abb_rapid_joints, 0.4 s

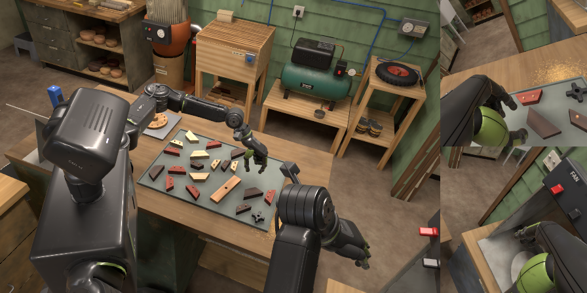R joints 114 46 -75 100 -98 98 -127, 490 -198 430, 0 0 -100, 100 0 0, 96, tips 15 -12 123, 21 106 124, 4 106 125, -13 107 122, -28 104 102. L joints 79 68 -87 90 99 -45 4, 530 319 125, -10 -25 -96, -95 31 2, 19, tips 15 -23 125, 15 -71 126, 6 -43 74, -10 -40 66, -21 -39 60. Torso joints 472. Base. Camera 185 -458 991, 18 72 -67, 98 -19 7
T_ROB_R: MoveAbsJ [114.4,45.8,-74.6,100.3,-97.5,97.7,-127.2], vmax, fine, tool0;
T_ROB_R: g_MoveTo 96.0;
T_ROB_R: Set_thumb [14.9,-12.0,123.1];
T_ROB_R: Set_index [21.1,105.6,124.2];
T_ROB_R: Set_middle [3.9,106.3,125.3];
T_ROB_R: Set_ring [-12.6,106.7,121.6];
T_ROB_R: Set_little [-28.2,104.4,102.2];
T_ROB_L: MoveAbsJ [78.7,67.8,-87.3,90.2,99.2,-45.2,3.6], vmax, fine, tool0;
T_ROB_L: g_MoveTo 18.7;
T_ROB_L: Set_thumb [15.3,-23.4,124.7];
T_ROB_L: Set_index [15.2,-70.6,125.9];
T_ROB_L: Set_middle [6.0,-43.4,74.1];
T_ROB_L: Set_ring [-10.0,-40.1,66.1];
T_ROB_L: Set_little [-21.4,-39.1,59.6];
Set_torso [471.9];
Set_base [0.0,0.0,0.0];

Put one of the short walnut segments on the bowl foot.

T_ROB_R: MoveAbsJ [114.5,45.8,-74.5,100.3,-97.5,97.8,-127.2], vmax, fine, tool0;
T_ROB_L: MoveAbsJ [74.9,57.5,-85.1,84.7,114.1,-57.7,-34.1], vmax, fine, tool0;
T_ROB_L: g_MoveTo 19.0;
T_ROB_L: Set_thumb [15.4,-23.1,124.8];
T_ROB_L: Set_index [15.0,-70.8,125.9];
T_ROB_L: Set_middle [6.0,-43.2,73.9];
T_ROB_L: Set_little [-21.1,-39.2,59.7];
